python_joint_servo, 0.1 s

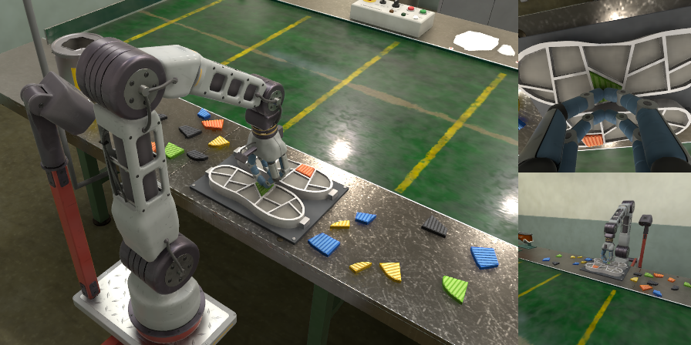R joints 5 -8 131 -1 50 -87, 664 -34 53, 12 -3 -99, 13 99 -1, 0, tips 18 -8 143, 18 5 143, -18 6 145, -18 -6 145. Torso joints 205. Camera -169 -614 879, 63 46 -62, 60 -80 2
arm.servo_j([0.083, -0.145, 2.295, -0.025, 0.865, -1.512])
arm.gripper.move(0.000)
arm.move_thumb(0.018, -0.008, 0.143)
arm.move_index(0.018, 0.005, 0.143)
arm.move_middle(-0.018, 0.006, 0.145)
arm.move_ring(-0.018, -0.006, 0.145)
torso.move(0.205)

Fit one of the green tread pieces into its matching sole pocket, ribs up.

arm.servo_j([0.103, -0.146, 2.296, -0.003, 0.859, -1.526])
arm.move_thumb(0.018, -0.006, 0.142)
arm.move_index(0.018, 0.001, 0.140)
arm.move_middle(-0.018, 0.000, 0.141)
arm.move_ring(-0.018, 0.000, 0.141)
